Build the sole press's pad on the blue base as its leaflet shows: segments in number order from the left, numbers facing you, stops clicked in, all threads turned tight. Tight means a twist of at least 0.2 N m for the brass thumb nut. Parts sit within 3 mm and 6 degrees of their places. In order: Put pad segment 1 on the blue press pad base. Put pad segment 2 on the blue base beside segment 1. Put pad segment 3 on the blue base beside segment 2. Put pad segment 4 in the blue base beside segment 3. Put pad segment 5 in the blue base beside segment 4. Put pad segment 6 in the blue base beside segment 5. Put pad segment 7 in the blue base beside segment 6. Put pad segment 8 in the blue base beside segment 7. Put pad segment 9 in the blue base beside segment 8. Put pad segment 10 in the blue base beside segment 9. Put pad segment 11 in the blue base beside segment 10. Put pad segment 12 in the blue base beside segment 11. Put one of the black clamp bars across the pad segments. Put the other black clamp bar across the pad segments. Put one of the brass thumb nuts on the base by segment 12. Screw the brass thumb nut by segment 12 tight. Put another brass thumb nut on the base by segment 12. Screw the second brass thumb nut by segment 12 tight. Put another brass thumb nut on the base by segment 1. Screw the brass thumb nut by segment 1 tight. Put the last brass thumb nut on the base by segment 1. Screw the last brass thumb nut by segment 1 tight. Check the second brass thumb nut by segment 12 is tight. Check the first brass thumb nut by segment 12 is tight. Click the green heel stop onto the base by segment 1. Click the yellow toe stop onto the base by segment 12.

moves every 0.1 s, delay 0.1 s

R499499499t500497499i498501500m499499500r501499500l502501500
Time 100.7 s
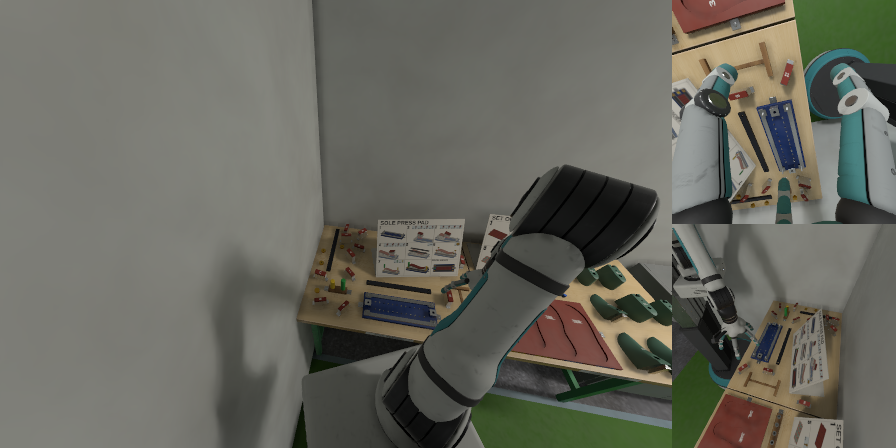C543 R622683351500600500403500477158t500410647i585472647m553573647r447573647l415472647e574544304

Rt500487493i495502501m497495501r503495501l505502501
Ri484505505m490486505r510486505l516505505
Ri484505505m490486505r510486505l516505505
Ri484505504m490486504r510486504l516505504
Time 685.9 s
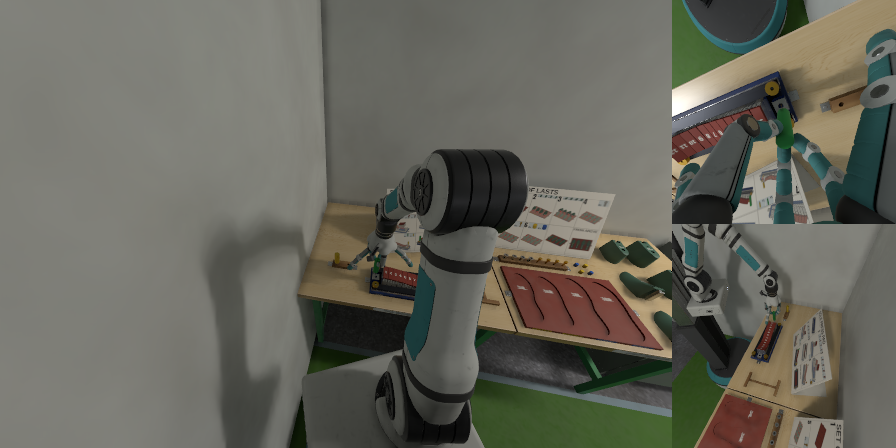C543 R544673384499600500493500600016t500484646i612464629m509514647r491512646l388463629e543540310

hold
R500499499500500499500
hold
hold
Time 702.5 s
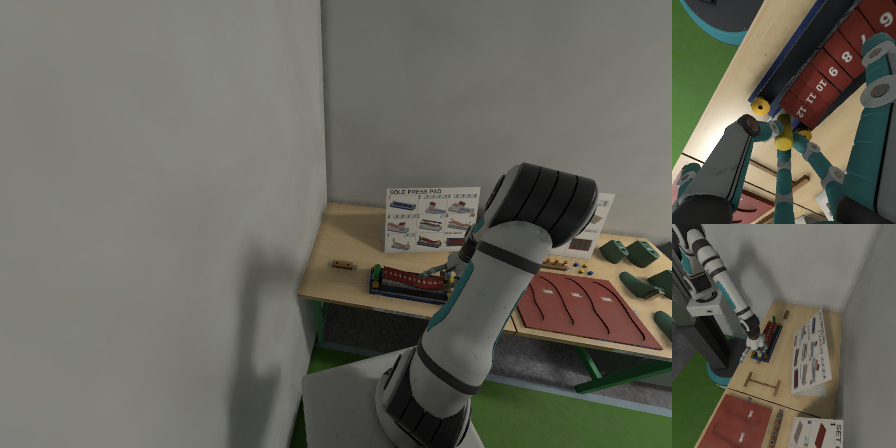C543 R614687371501600501543499590015t500485646i609464631m509513646r491513647l388464630e573549315

R499511499
R500513499
R500500500
hold
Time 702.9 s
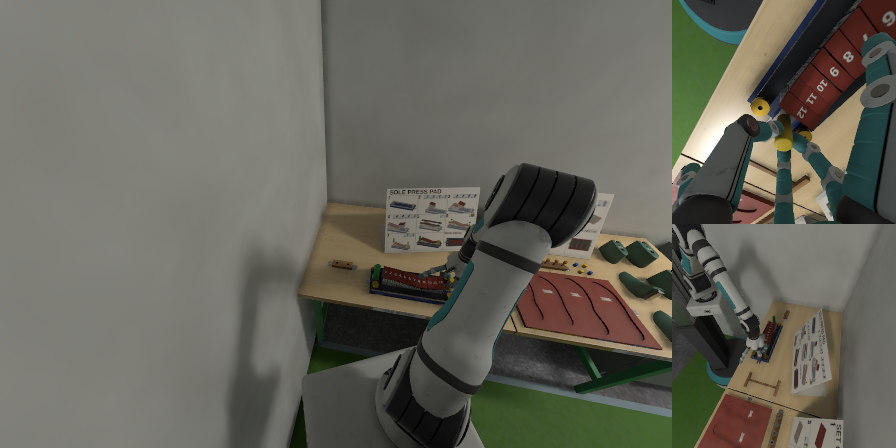C543 R615687372502600501543498590015t500485646i609464631m509513646r491513646l388464630e574550316

R500501500
hold
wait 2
R500498499
R500497499
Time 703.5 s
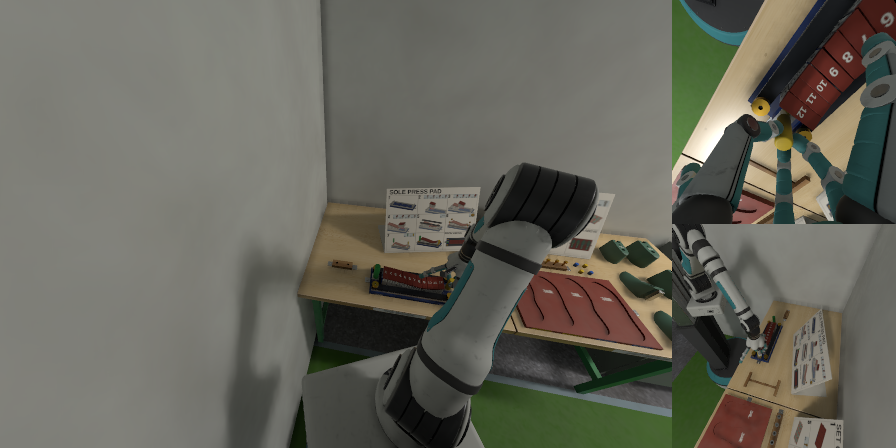C543 R614687371501600501543499590015t500485646i609464631m509513646r491513647l388464630e573549315

R500497500
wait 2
Rt500497497m504506500r496506500
Rt500491498
R500497499t500491498
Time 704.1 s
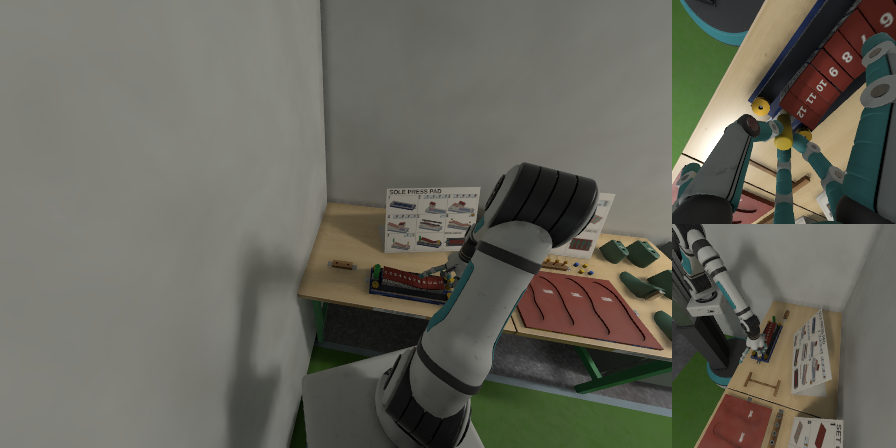C543 R614687371501600501543499590016t500484646i609464631m509513646r490513647l388464630e573549315

Rt500490497m504506499r496506499
Rt500489501m505506500r495506500
R499500499t500493503m505507501r495506501
Rt500497504m504505501r496505501
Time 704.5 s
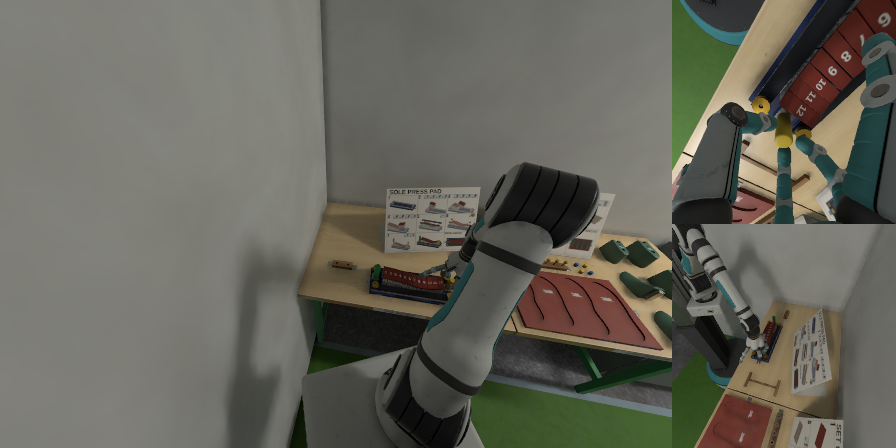C543 R614686371501600501543499590036t500472643i609464631m514520645r486520646l388464630e573549315

hold
Rr499501500
hold
hold
R500490499
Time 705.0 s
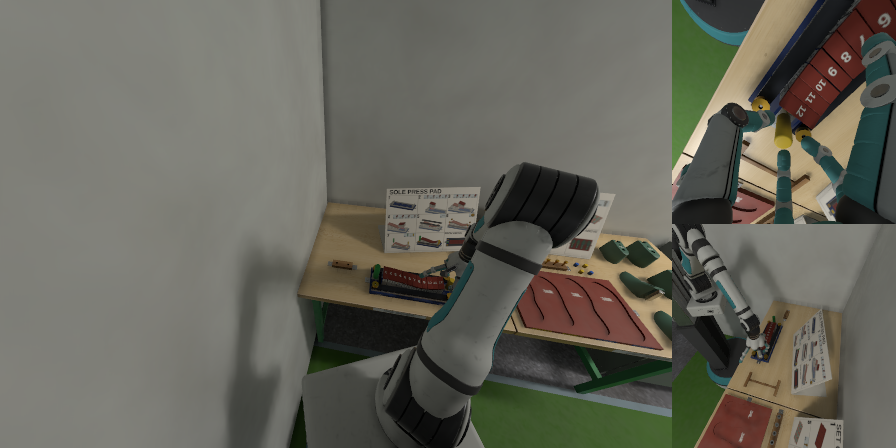C543 R614686371501600501543499590046t500469647i609464631m518525646r482525647l388464630e573549315

R500479499
R499467499
R499460499499500501500
R500460499
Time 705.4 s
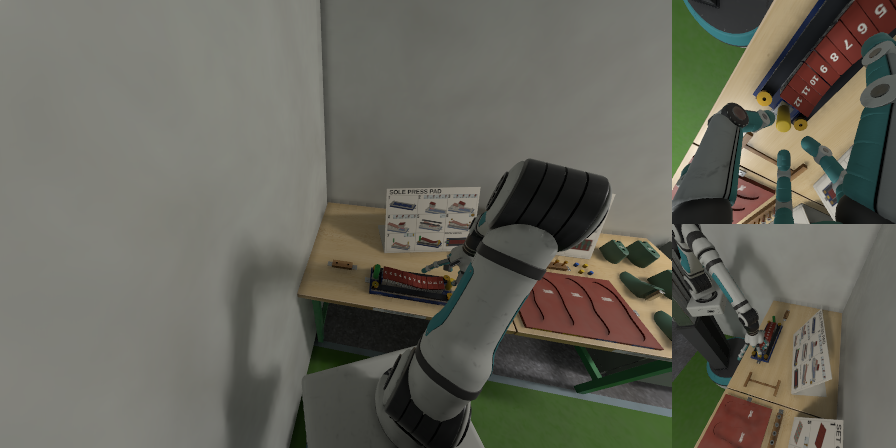C543 R614676371501600501543499590046t500469647i609464631m518525646r482525647l388464630e570545311

R500466499
R500474499
R500482500
R500491500
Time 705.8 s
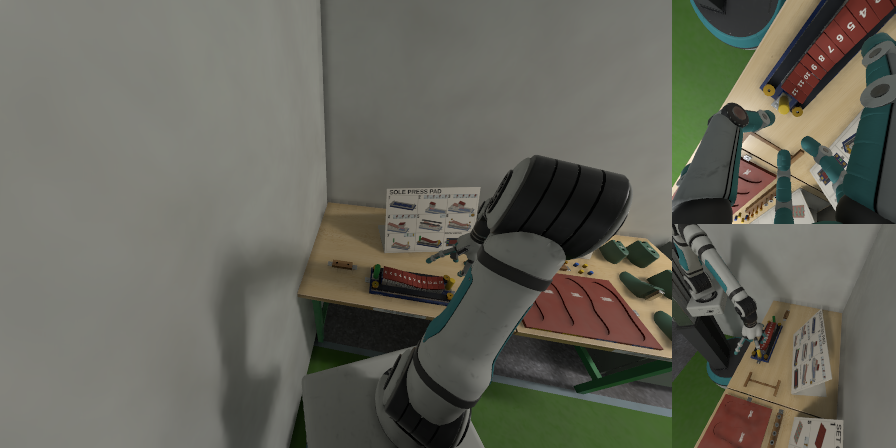C543 R614662371500600500543500590046t500469647i609464631m518525646r482525647l388464630e565541304

hold
hold
hold
hold
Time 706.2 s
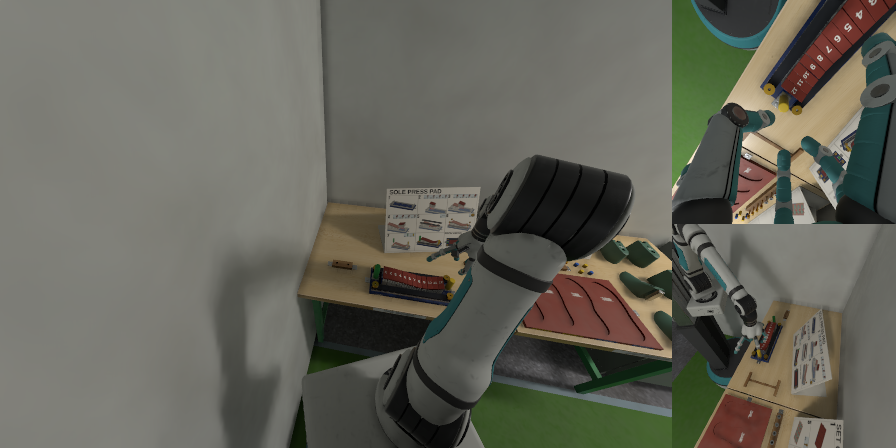C543 R614661371500600500543500590046t500469647i609464631m518525646r482525647l388464630e565540304

hold
hold
hold
hold
